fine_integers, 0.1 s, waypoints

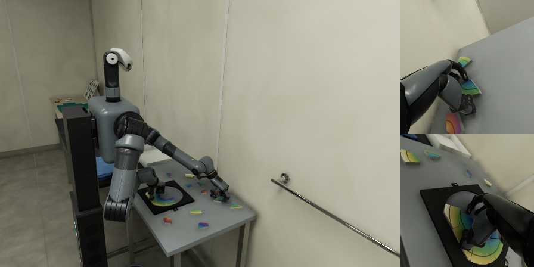R 243 0 15, -3 4 -100, 85 53 -1, 24, tips 16 18 108, 26 73 109, 6 45 64, -14 42 57. L 550 -183 6, 0 -1 -100, -56 83 -1, 21, tips 17 -20 108, 26 -72 109, 6 -44 75, -13 -40 66. Base. Camera -241 -1179 854, 51 79 -34, 85 -53 4
24344,49,1521,-14967,-27128,-259,2418,1558,1830,10788,2638,7331,10934,560,4465,6382,-1351,4242,5700,54984,-18282,561,-9110,30038,-96,2136,1729,-2008,10754,2629,-7218,10867,560,-4370,7471,-1310,-4001,6615,0,0,0

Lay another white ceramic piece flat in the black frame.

24333,40,1519,-14967,-27132,-260,2892,1557,1466,10837,2689,7692,10936,560,4467,6372,-1337,4249,5775,54988,-18273,556,-9149,30019,-75,1734,1725,-2123,10764,2628,-6706,10867,560,-4370,7481,-1333,-4037,6597,2,0,1
